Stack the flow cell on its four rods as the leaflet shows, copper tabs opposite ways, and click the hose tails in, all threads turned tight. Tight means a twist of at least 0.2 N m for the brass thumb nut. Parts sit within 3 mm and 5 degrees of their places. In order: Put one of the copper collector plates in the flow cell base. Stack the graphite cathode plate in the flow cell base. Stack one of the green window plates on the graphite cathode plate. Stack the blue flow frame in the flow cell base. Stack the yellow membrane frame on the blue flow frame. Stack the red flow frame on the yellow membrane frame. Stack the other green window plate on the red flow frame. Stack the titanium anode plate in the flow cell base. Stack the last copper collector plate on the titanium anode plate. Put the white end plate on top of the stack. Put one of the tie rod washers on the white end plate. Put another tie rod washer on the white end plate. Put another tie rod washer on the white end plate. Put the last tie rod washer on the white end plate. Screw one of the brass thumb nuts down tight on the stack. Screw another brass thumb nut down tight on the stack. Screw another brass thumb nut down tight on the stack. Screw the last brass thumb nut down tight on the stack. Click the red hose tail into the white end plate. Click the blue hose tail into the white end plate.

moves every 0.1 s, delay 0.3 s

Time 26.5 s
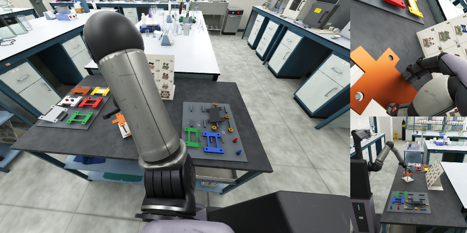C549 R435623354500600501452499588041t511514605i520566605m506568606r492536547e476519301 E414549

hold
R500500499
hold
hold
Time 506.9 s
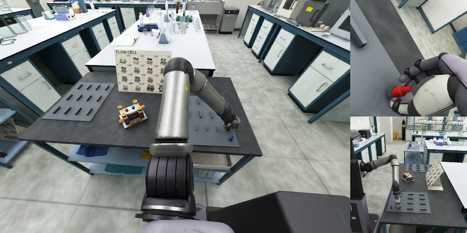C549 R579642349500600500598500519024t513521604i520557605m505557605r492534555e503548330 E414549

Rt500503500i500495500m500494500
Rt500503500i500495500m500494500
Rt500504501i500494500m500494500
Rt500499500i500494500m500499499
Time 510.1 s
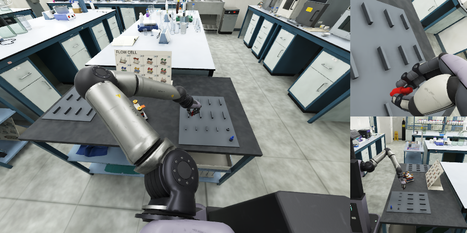C549 R523624360500600501590499544007t513527604i519547605m505547605r492536547e453544308 E414549

R433485508500491501500
R433485508500491500500
R432485508500491500500
R432488508500490500500e487515473
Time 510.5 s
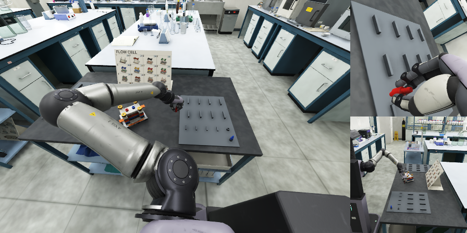C549 R500619363500600501585500553007t513527604i520547605m506547606r492536547e440549293 E414549

R431491507500490500500e489515476
R431495507500490500500t501509497m499495497e491516481
R431497506500491501500t501510497i498495498m499494497e494513487
R431499506500491501500e495514490
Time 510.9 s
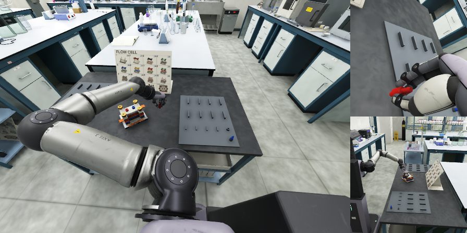C549 R477614366500600501578499562007t513527604i520547605m506547606r492536547e434554282 E414549

R431500506500491501500
R432502505500491500500
R435505504500491500500
R448510503500493500500
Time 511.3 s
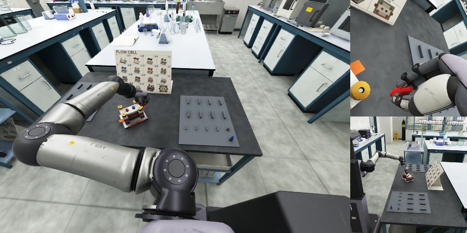C549 R454614369500600501571499570007t513528604i520547605m505547606r492536547e432560276 E414549

R462514502500494501500
R479512501
hold
Rt500506498i500496498m500496498
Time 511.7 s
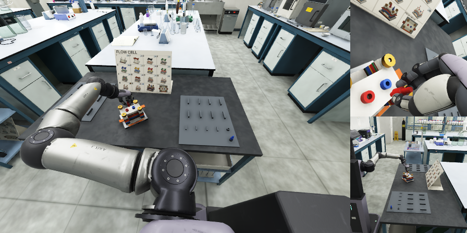C549 R434616370501600501564499577007t513528604i519547605m505547606r492536547e431564277 E414549

hold
hold
Rt500507498i499497499
hold
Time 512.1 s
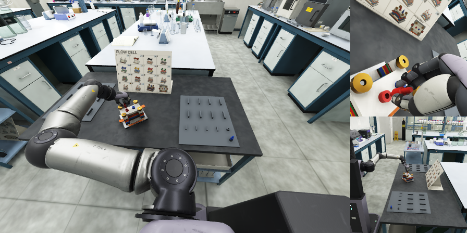C549 R430619370500600500563500578007t513527604i520547605m505547606r492536547e431566277 E414549

R502499499
hold
hold
hold
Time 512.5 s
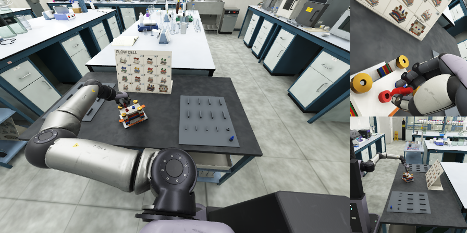C549 R430619370500600500563500578007t513527604i520547605m505546605r492536547e431566277 E414549

R501499499500500499500
R499500499499500497500
R498502500497500495500
R498504500
R499505500498500497500
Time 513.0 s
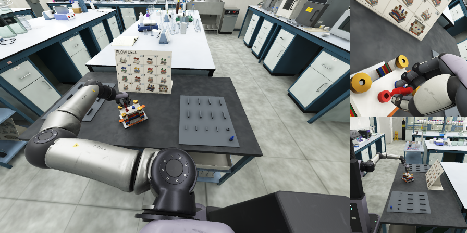C549 R430619370500600500563500578007t513527604i520547605m505546605r492536547e431566277 E414549

R500505499
R500504499
hold
R500502499
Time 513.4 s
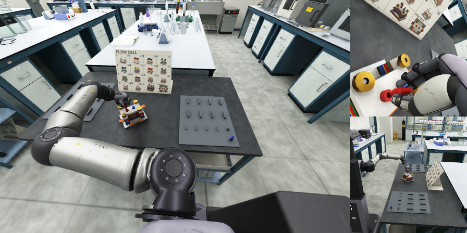C549 R429620371505600498563499578007t513527604i520547605m505546605r492536547e431568279 E414549

R501502499
R501503499
R501503499
R501503499
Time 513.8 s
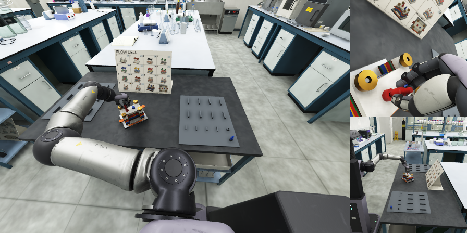C549 R429622371505600497563499578007t513527604i520547605m505546605r492536547e431568280 E414549

hold
hold
hold
hold
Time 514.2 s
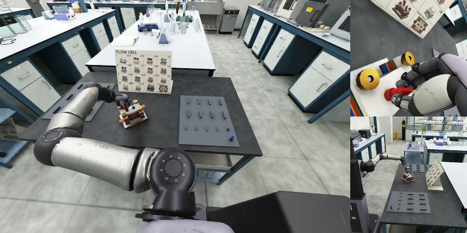C549 R429623371505600497563499578007t513527604i520547605m505546605r492536547e431569280 E414549

hold
R500500499t500511497i499495499m500495498
R500502499t500514496i499494498m500494497e500505499
R500504499i499493498m500493497e500506499
R501505499i498493497e500506500
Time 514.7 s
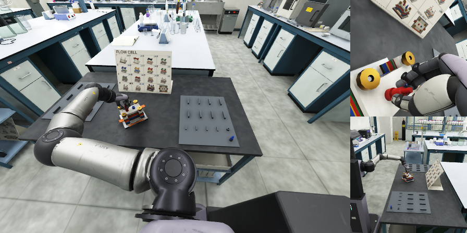C549 R429623371505600497563499578007t513527604i520547605m505546605r492536547e431569280 E414549

R501506499t501515495i498493497m500492496
R500508500t501517494i498492497m499491496
R500510500t501519493i498491496m499490495
R500512500t501520492
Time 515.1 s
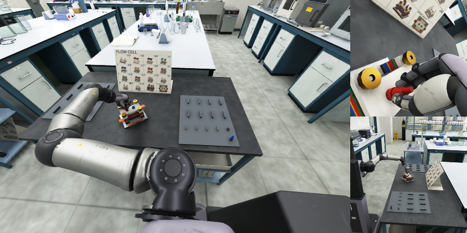C549 R429623371505600498562499578006t513528604i520546605m505547606r492536547e431570280 E414549

Ri498491496
R501508499t503519493m500490495
R500506499
R500505500
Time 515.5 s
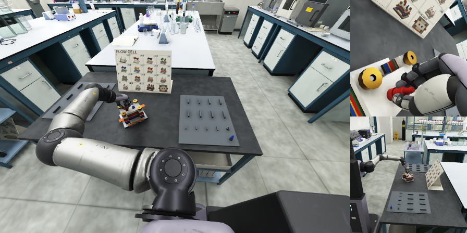C549 R429623372505600498562498578005t512528604i520546605m504546605r492536547e430570281 E414549

hold
hold
R500500500500500500500
hold
hold
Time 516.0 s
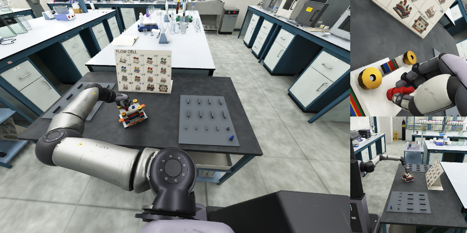C549 R429623371505600498562499578005t513528604i520546605m504546605r492536547e431570281 E414549

R500501500
R500499499
hold
hold
